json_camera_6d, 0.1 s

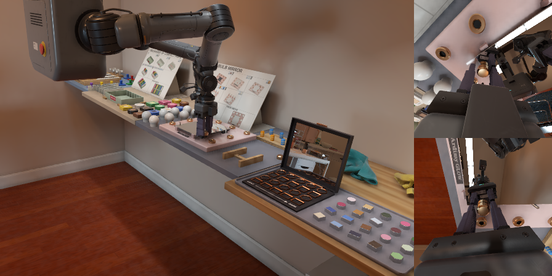R -8 -28 1529, -4 94 33, 65 -23 72, 35. L -30 -100 1732, -5 94 34, -11 33 -94, 35. Base. Camera 543, 5 -94 -33
{"right": {"position": [-0.008, -0.028, 1.529], "rotation": [-0.756, -0.248, 0.605, 0.653, -0.228, 0.723], "gripper": 0.035}, "left": {"position": [-0.030, -0.100, 1.732], "rotation": [0.993, 0.080, -0.087, -0.109, 0.332, -0.937], "gripper": 0.035}, "base": [0.000, 0.000, 0.000]}

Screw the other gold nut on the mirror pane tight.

{"right": {"position": [-0.008, -0.028, 1.529], "rotation": [-0.739, -0.254, 0.624, 0.672, -0.221, 0.707], "gripper": 0.021}, "left": {"position": [-0.029, -0.100, 1.731], "rotation": [0.991, 0.086, -0.104, -0.126, 0.330, -0.935], "gripper": 0.021}, "base": [0.000, 0.000, 0.000]}
